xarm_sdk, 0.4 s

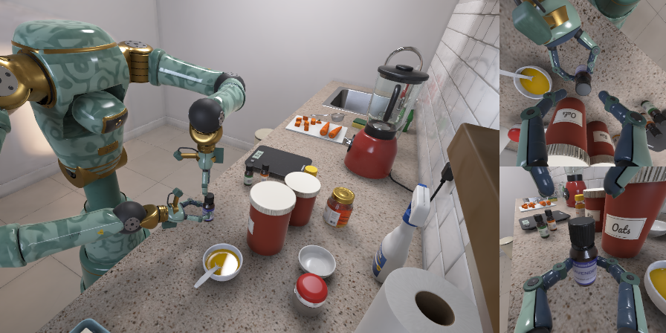R 377 17 78, 51 83 -23, 85 -53 0, 20, tips 0 -14 94, 0 17 96. L 377 19 146, 0 0 -100, -51 86 0, 33, tips 0 22 97, 0 -22 97. Camera 664 -379 520, -35 76 -54, 88 47 9
right.set_servo_cartesian([376.6, 16.8, 77.8, -179.6, -76.8, 57.8])
right.set_gripper_position(202)
right.move_thumb(0.0, -14.0, 94.4)
right.move_index(0.0, 16.7, 95.9)
left.set_servo_cartesian([377.1, 18.8, 145.8, 179.9, 0.0, -149.6])
left.set_gripper_position(342)
left.move_thumb(0.0, 22.5, 96.6)
left.move_index(0.0, -21.8, 96.6)

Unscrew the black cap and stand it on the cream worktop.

right.set_servo_cartesian([376.2, 17.6, 78.0, -179.7, -76.8, 57.8])
right.set_gripper_position(50)
right.move_thumb(0.0, 17.6, 70.6)
right.move_index(0.0, -26.4, 49.9)
left.set_servo_cartesian([377.5, 20.1, 140.7, 179.9, 0.0, -149.5])
left.set_gripper_position(348)
left.move_thumb(0.0, 22.6, 97.0)
left.move_index(0.0, -22.5, 97.1)
